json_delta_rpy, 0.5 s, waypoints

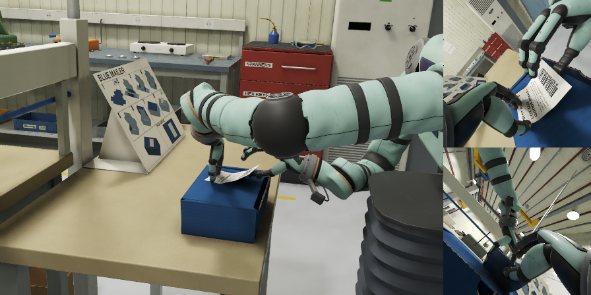R 449 -1 917, 90 2 -43, 43 0 91, 28, tips 13 19 105, 18 60 105, 3 59 105. L 528 0 887, 1 -1 -100, -5 100 -1, 31, tips 13 -17 104, 17 -61 105, 4 -61 105. Base. Camera 311 983 1255, 19 -94 -29, -98 -22 4

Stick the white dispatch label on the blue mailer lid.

{"right": {"position": {"x": -2.7, "y": -4.0, "z": -8.0}, "rotation": {"roll": -0.1, "pitch": 0.2, "yaw": 0.1}, "grip": 0.11, "thumb": {"thumb_x": 0.1, "thumb_y": 11.2, "thumb_z": 0.1}, "index": {"index_x": 0.0, "index_y": -7.7, "index_z": 0.1}, "middle": {"middle_x": 0.0, "middle_y": -9.5, "middle_z": 0.1}}, "left": {"position": {"x": -2.3, "y": 40.3, "z": 10.0}, "rotation": {"roll": 0.3, "pitch": 0.0, "yaw": 0.0}, "grip": 0.40, "thumb": {"thumb_x": 0.1, "thumb_y": 0.1, "thumb_z": 0.0}, "index": {"index_x": 0.9, "index_y": 0.1, "index_z": 0.1}, "middle": {"middle_x": -0.1, "middle_y": -0.6, "middle_z": 0.3}}}
